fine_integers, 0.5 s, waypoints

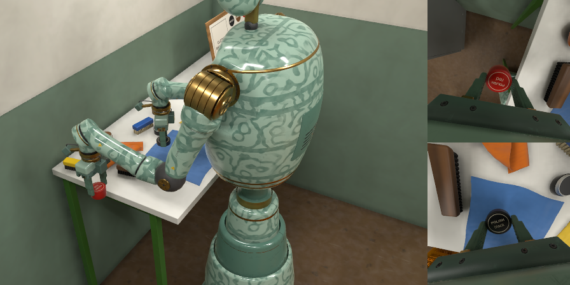R 395 -38 86, -1 0 -100, 50 -87 0, 53. L 436 296 85, -1 0 -100, 0 -100 0, 53. Base. Camera -463 1141 1075, 39 -72 -57, -88 -48 0
39546,-3761,8646,-30334,-8095,95,5292,43579,29618,8514,-31405,-70,80,5298,0,0,0

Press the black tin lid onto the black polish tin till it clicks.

50812,-17206,9089,-31341,-1379,95,4297,43571,29610,8540,-31398,-74,72,4299,-2,-7,0
